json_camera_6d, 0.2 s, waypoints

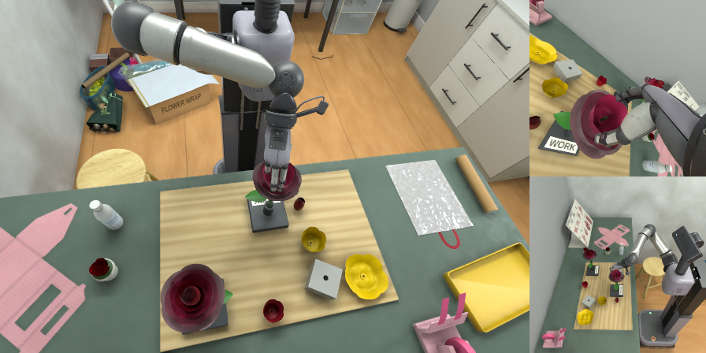R 32 -9 607, -4 52 86, -13 85 -52, 64, tips 12 1 104, 19 78 105, 5 78 105, -8 35 50. Base. Camera 1713, 10 -49 -86
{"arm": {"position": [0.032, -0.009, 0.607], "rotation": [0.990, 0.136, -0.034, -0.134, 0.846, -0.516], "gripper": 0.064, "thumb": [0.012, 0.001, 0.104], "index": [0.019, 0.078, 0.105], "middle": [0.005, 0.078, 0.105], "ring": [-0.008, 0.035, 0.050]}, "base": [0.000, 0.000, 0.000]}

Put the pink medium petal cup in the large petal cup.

{"arm": {"position": [0.032, -0.009, 0.607], "rotation": [0.990, 0.136, -0.034, -0.134, 0.846, -0.516], "gripper": 0.049, "thumb": [0.013, 0.006, 0.104], "index": [0.019, 0.075, 0.105], "middle": [0.005, 0.075, 0.105], "ring": [-0.008, 0.035, 0.050]}, "base": [0.000, 0.000, 0.000]}
